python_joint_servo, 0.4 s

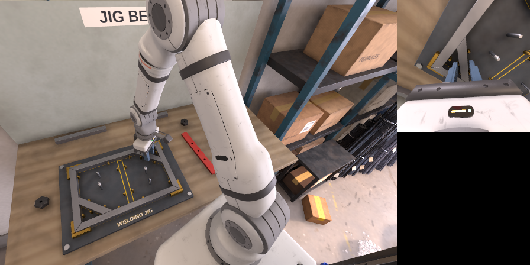R joints -3 34 124 0 22 151, 488 23 27, 0 0 -100, -53 85 0, 27. Torso joints 562. Base. Camera 57 222 671, 46 -51 -73, -65 -76 12
arm.servo_j([-0.052, 0.598, 2.163, 0.006, 0.384, 2.627])
arm.gripper.move(0.027)
torso.move(0.562)
base.move(0.000, 0.000, 0.000)

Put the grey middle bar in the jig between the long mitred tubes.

arm.servo_j([-0.053, 0.575, 2.163, 0.006, 0.407, 2.629])
arm.gripper.move(0.030)
